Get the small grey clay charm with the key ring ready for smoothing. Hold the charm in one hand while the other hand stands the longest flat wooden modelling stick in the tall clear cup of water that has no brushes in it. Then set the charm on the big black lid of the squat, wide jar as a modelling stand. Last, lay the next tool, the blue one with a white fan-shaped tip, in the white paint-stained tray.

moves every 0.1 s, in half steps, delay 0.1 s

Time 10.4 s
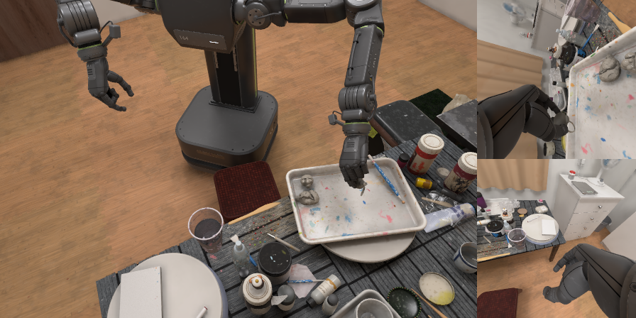C552 R420634405549586515468534412020t513516604i513562605m505536562r492534555l482533550e370590487 L556675370535587465557509582012t512477605i513444605m505462553r491464548l482465543e576613471

R498544498514508452500 L359448549502502518500
R498544498516506451500 L359448549502502516500e501520492
R498544498516506451500 L361450549502500516500e493518479
R498544498516506451500 L361452547502500516500e479488466
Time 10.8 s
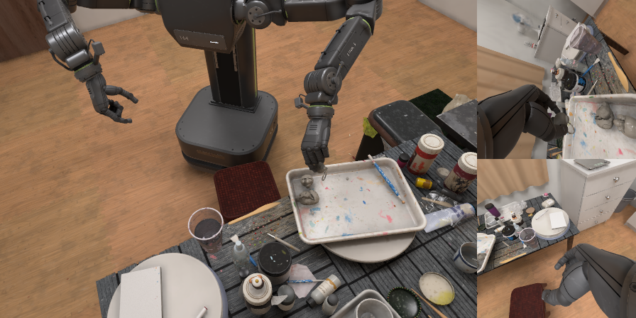C552 R420641404572566520476551417026t512512604i513566605m505536562r492534555l483533550e364602485 L531667378527590467556514581012t512477605i513444606m505462553r491464548l482465543e576615470

R498544500516506451500 L361456547502500518500e464450460
R498544500514508452500 L357462549502502518500e450426454
R500544500516508451500e477590495 L353468550504502518500e437420448
R500544500516508451500e479604497 L351472550504502518500
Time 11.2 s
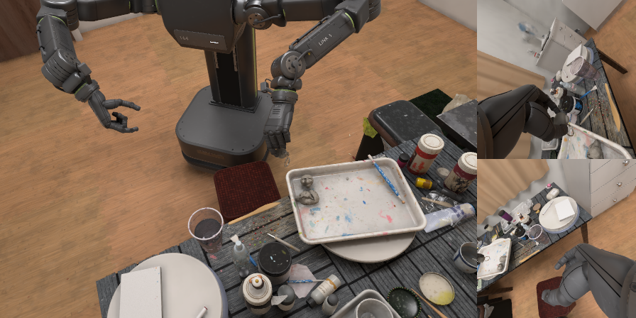C552 R421648404588542522489563423026t512512604i513566605m505536562r492534555l483533550e359615485 L508660386519593468555517582012t512477605i513444606m505462553r491464548l482465543e569605463

R500546498516506451500e486614498 L351476548504502518500t502491497r500500499
R500546500516506451500e494616501 L353478548502502518500
R500546500516506451500e501614506 L353478550502502518500
R502544500516508451500e509616507 L353478550502500518500
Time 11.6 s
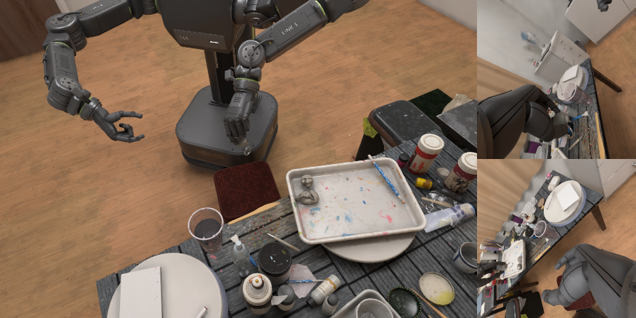C552 R421655403597513521506571430026t512512604i513566605m505536562r492534555l483533550e357634484 L482656393510595470553521582012t513477604i513444606m505462553r491464547l482465543e554593453

R502544500516508451500e517614508 L353476550502500518500
R502546502516508451500e525610509 L353478548502500518500e394480449
R504544501514506452500e530602510 L357484545502502518500e398498449
R510542501514506454500e538596509 L364496538502502518500e402522444
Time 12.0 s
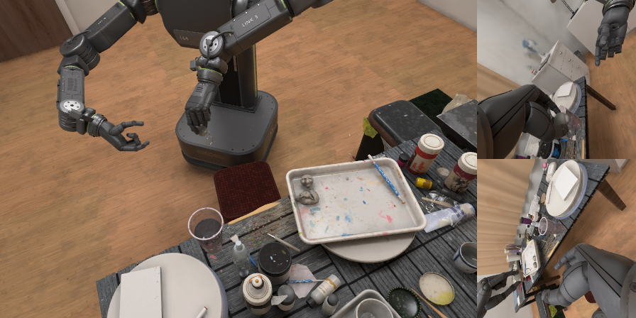C552 R422662403597483517524573436026t512512604i513566605m505536562r492534555l483533550e360653486 L457653402501596471551524582012t513477604i513444606m505462553r491464547l482465543e536588445

R518534502514506456500e542588511 L391514527502502514500e417530451
R529524504513506460500e544578510 L433534509501500510500
R541508507510504468500e540564509 L469538496
R551490507e529542506 L491526495
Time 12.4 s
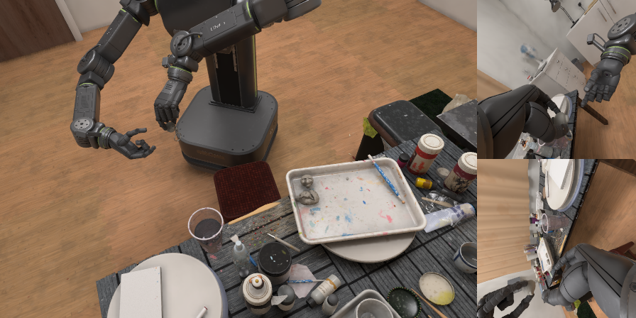C552 R425667403590458511540570441026t512512604i513566605m505536562r492534555l483533550e367666488 L440656405494596473550526583012t513477604i513444606m505462553r491464547l482465543e525592438

R555478507503502492500e518520500
R549474508
R543474506
R537478505
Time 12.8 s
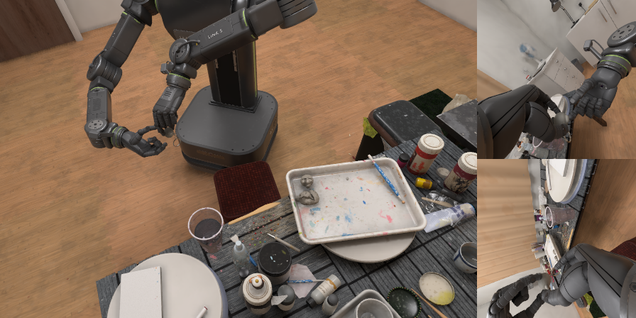C552 R434663404588453509543569442026t512512604i513566605m505536562r492534555l483533550e369669488 L439659405493596473550527583012t513477604i513444606m505462553r491464547l482465543e524593437

R527484504
R515490504 L500498500
hold
hold
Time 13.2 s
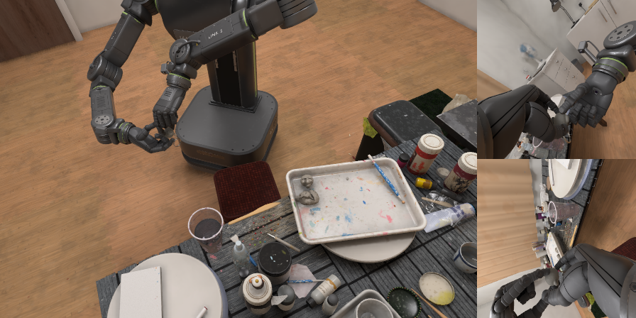C552 R438661404588453509543569442026t512512604i513566605m505536562r492534555l483533550e369669488 L439659405493596473550527583012t513477604i513444606m505462553r491464547l482465543e524594437

hold
hold
hold
R500498502 L502500500
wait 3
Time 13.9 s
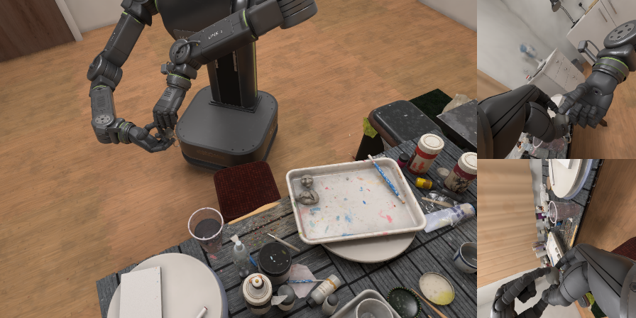C552 R438661404588453509543569442026t512512604i513566605m505536562r492534555l483533550e369669488 L439659404493596473550527583012t513477604i513444606m505462553r491464547l482465543e524594437

hold
Rt500506500i500495500
hold
Ri500498500 Lt500492498i501510497
Rt500504500i500501500
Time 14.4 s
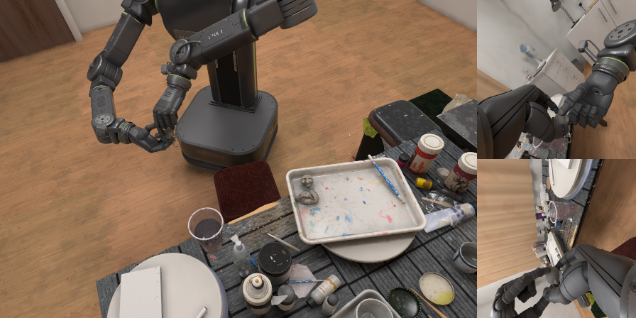C552 R438661404588453509543569442020t512518604i512564605m505536562r492534555l483533550e369669488 L439659404493596473550527583012t513477604i513444605m505462553r491464547l482465543e524594437

Rt500504500
hold
R500498502t500504500
Rt500504500
Rt500504500
